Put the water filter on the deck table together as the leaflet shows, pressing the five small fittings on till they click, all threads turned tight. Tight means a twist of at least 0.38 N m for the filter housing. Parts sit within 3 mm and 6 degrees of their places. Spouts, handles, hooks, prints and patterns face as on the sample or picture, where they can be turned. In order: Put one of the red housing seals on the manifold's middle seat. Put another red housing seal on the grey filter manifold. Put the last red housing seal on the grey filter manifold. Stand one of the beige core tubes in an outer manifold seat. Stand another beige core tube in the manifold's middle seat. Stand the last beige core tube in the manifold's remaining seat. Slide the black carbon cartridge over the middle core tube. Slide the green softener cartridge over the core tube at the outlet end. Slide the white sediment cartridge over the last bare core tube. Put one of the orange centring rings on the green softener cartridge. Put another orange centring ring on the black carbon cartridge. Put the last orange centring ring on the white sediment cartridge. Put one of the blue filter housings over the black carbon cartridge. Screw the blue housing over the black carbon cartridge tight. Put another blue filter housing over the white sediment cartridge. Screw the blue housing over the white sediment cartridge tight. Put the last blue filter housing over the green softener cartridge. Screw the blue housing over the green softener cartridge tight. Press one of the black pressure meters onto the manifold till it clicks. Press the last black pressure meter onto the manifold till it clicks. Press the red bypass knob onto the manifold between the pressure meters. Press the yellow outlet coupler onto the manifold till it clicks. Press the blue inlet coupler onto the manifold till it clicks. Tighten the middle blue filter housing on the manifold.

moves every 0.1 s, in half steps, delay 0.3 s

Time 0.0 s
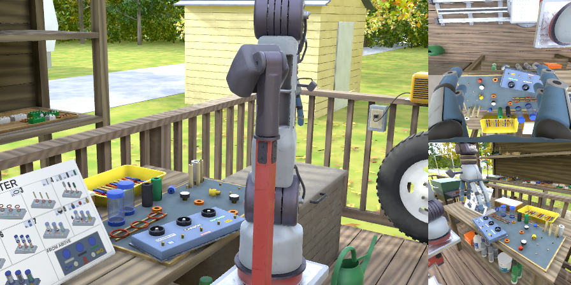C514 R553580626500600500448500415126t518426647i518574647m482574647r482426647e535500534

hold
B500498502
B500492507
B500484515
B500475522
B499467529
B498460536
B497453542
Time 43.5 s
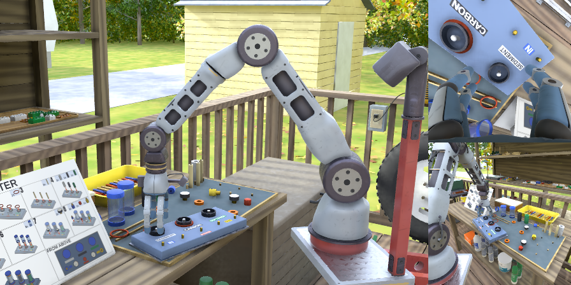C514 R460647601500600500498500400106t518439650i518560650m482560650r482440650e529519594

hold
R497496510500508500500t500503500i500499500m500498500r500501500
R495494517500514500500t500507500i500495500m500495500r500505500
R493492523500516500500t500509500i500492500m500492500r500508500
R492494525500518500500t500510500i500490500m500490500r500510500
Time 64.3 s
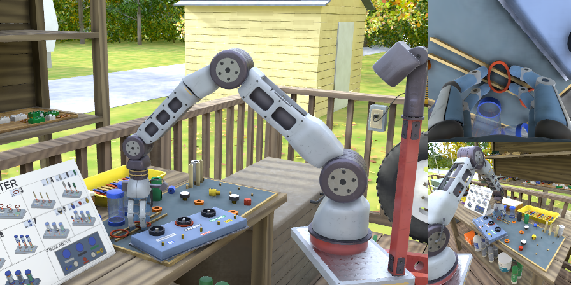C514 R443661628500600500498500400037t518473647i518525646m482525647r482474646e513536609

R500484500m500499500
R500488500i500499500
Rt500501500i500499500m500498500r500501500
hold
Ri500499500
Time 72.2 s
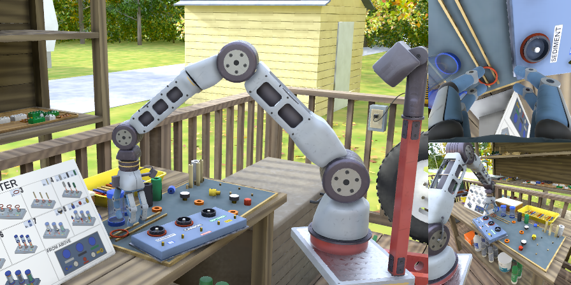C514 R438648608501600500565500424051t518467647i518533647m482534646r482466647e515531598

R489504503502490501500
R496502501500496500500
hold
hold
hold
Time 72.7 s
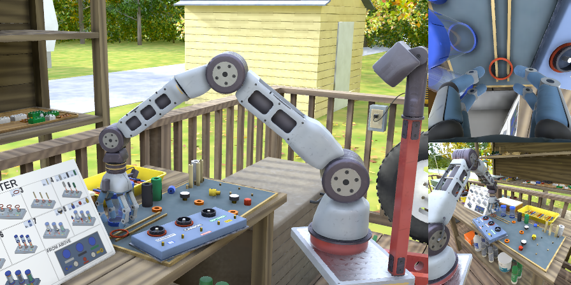C514 R429651611500600500585500447051t518467647i518533647m482534646r482466647e509538599

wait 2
R504516499
R506534500
R506544500
R504540499
R506526495
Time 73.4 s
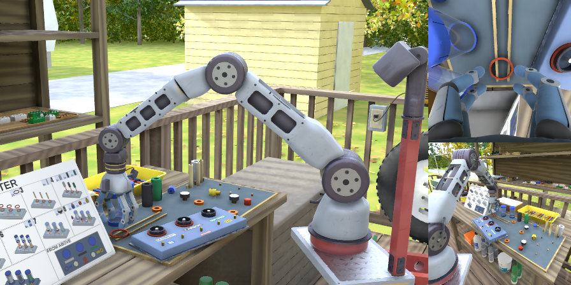C514 R429652611500600500585500448051t518467647i518533647m482534646r482466647e509538599

R508512494
R507508496
R502512499
hold
hold
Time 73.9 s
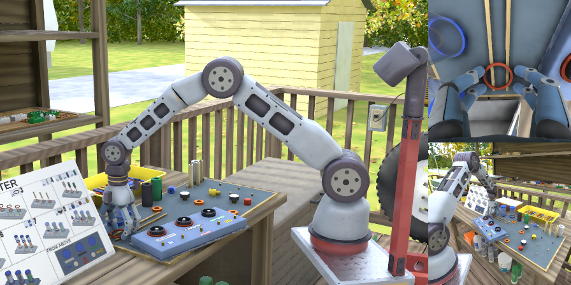C514 R431660610500600500585500448051t518467647i518533647m482534646r482466647e507541600

hold
Rt500504500i500497500m500497500r500504500
Rt500506500i500495500m500495500r500505500
Rr500505500
Rt500505500i500495500m500495500r500505500
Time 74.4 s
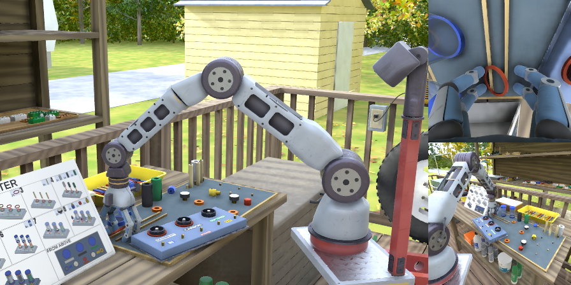C514 R431661610500600500585500448051t518467647i518534647m482534646r482466647e506541600

Rt500503499i500498500m500499500r500502500
Rt500503499m500499500r500503500
Rt500503499i500499500m500499500r500503499
hold
hold
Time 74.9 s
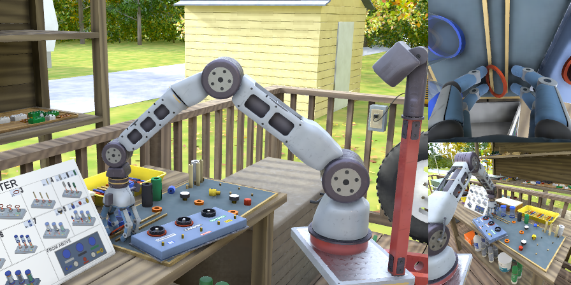C514 R431661610500600500585500448041t518471647i518528647m482528646r482470647e506541600

hold
R504486501
R508472502
R519464506500502500500
R531466514500504500500
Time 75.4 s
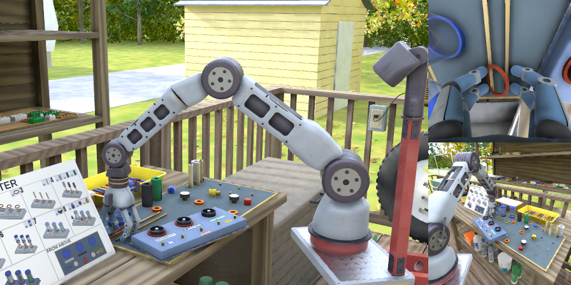C514 R431661610500600500585500448040t518471647i518528647m482527646r482471646e506541600

R553462525500508500500t500501500i500499500m500499500r500501500
R557468526500508500500
R534482512i500498500
R510498503501502498500t500499500i500499500
hold
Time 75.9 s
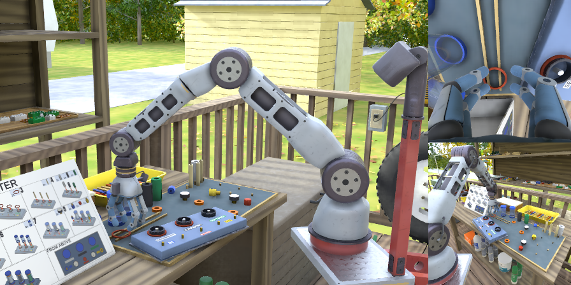C514 R438653613500600500583500445038t518474646i518527647m482527646r482473646e513533601

hold
R485500493500502500500t500497500i500503500m500503500r500497500
R468498488t500494500i500507500m500506500r500494500
R457498483500502500500t500493500i500507500m500507500r500493500
R457498483500504500500
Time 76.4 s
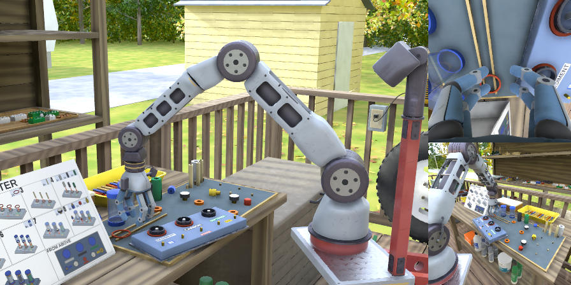C514 R442651615500600500582500443037t518474646i518526646m482527646r482474646e517530601

R469500486
R481500492
R490500497i500501500
R494500498
hold
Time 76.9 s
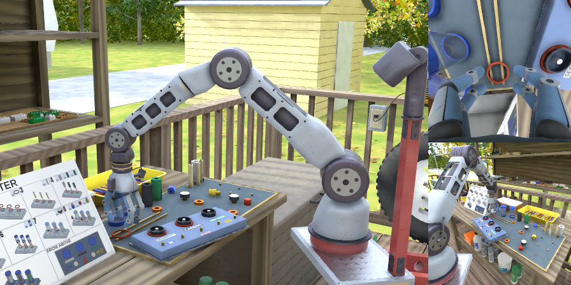C514 R433650611500600500581500441051t518466646i518533647m482533646r482467646e511535599

R498500499
hold
hold
hold
R500516500
R498532499
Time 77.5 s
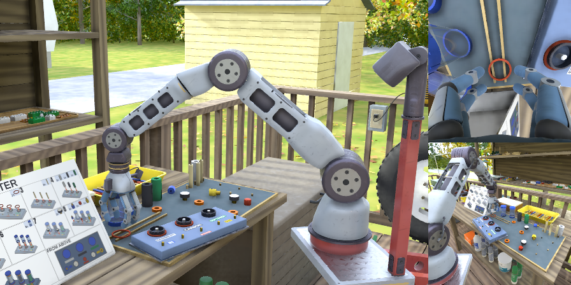C514 R431650610500600500581500441051t518466646i518534647m482534646r482467646e511536599

R498540499
R501536498
R500530500
R500524500
R500514500
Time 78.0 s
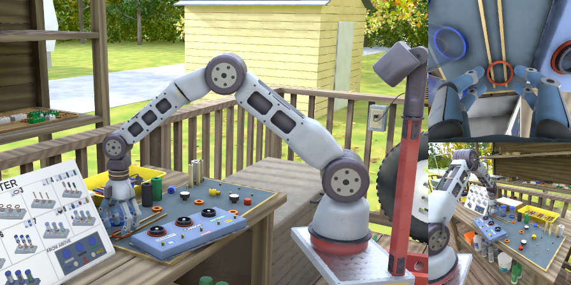C514 R431656610500600500581500441052t518466646i518534647m482534646r482467646e508538599

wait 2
Rt500501500i500498500m500499500r500501500
Rt500505500i500495500m500495500r500504500
hold
Rt500505500i500495500m500495500r500504500
Rt500504500i500496500m500496500r500504500
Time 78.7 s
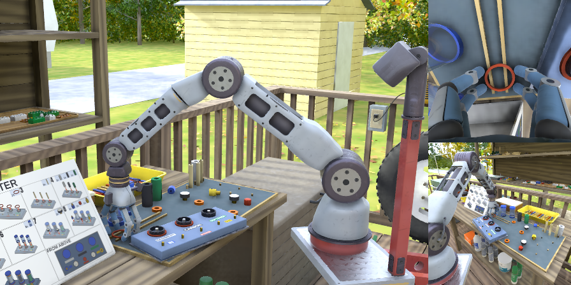C514 R431661610500600500581500441051t518466646i518533647m482533646r482467646e507541600

Rt500501500i500498500m500498500r500501500
Rt500501500i500498500m500498500r500501500
Rr500501500
hold
Rt500501500i500499500m500499500
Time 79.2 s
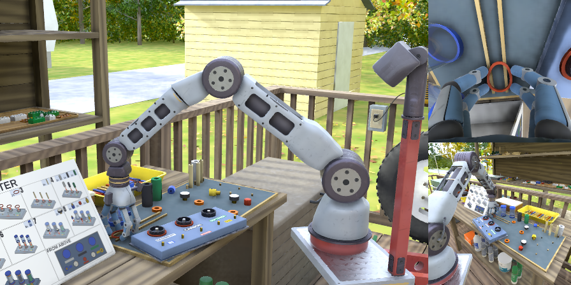C514 R431661610500600500581500441039t518472646i518527647m482527646r482472646e507541600

hold
R500498500i500499500r500501500
R502484501500502500500t500501500m500499500
R507470504
R524464511500502500500t500501500i500499500
R544468520498504499500m500499500r500501500
R572468530498506499500t500501500
R593470539501508498500i500499500
